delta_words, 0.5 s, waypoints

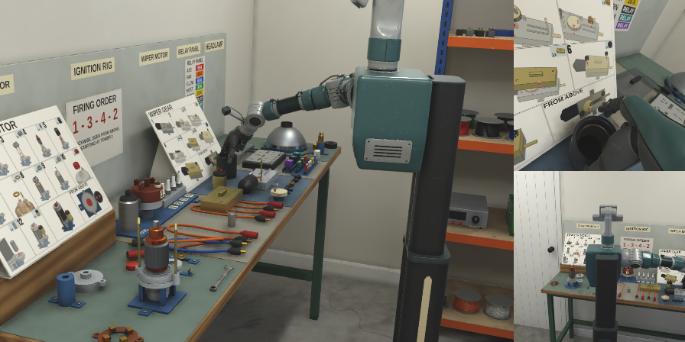R -87 582 2148, -33 94 -7, -21 -1 98, 96, tips 15 -10 124, 24 104 125, 7 104 126, -10 40 66, -22 39 59. Base. Camera 656, 1 28 96, 100 -4 0

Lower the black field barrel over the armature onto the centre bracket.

R right 1 close 10t500507501i500493501m500495499r500499499l500500500
